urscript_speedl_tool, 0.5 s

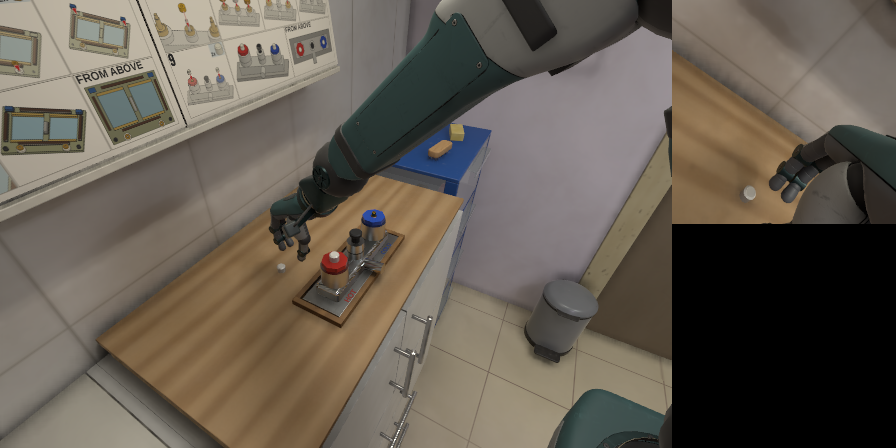R -87 423 483, -1 100 1, -68 -2 74, 30, tips 15 24 124, 24 70 126, 7 69 125. Base. Camera 553, -1 61 80, 100 2 0

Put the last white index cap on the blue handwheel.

speedl(in_tool([0.022, 0.043, 0.047, 0.00, 0.00, -0.03]), a=5)
rq_move(176)
set_thumb([0.000, 0.000, 0.000])
set_index([0.000, 0.000, 0.000])
set_middle([0.000, 0.000, 0.000])
set_base([0.000, 0.000, 0.000])
